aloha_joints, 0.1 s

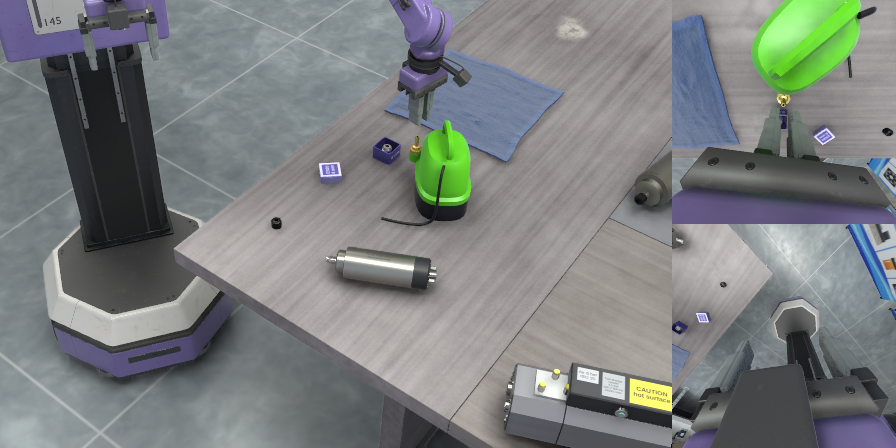R joints 143 4 65 84 114 100 -147, 421 51 1156, 0 0 -100, 0 -100 0, 94. L joints 154 59 -13 78 -30 -71 -155, 435 618 913, 0 0 -100, 40 -92 0, 15. Torso joints 740. Camera 1751 -13 2007, -68 23 -70, 31 95 2
[2.686, 1.038, -0.219, 1.368, -0.522, -1.241, -2.712, 0.16, 2.495, 0.075, 1.128, 1.464, 1.991, 1.748, -2.574, 1.00, 0.740]

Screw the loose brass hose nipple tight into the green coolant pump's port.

[2.639, 0.936, -0.291, 1.368, -0.382, -1.167, -2.304, 0.16, 2.495, 0.076, 1.128, 1.464, 1.991, 1.748, -2.574, 1.00, 0.740]
